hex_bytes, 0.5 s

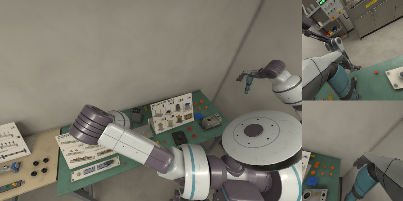R 697 672 793, 0 100 0, 6 0 100, 119, tips 21 -14 152, 30 130 154, 6 130 155. L -125 1034 439, -6 99 15, -56 -16 81, 60, tips 22 -3 153, 22 -113 155, 8 -54 93. Base. Camera 2012, 1 73 68, 100 -1 0

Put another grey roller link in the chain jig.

80080080080080080000080080080080080080080080080061972D92E91B7FFC537EA800800800800800800800800800800800800
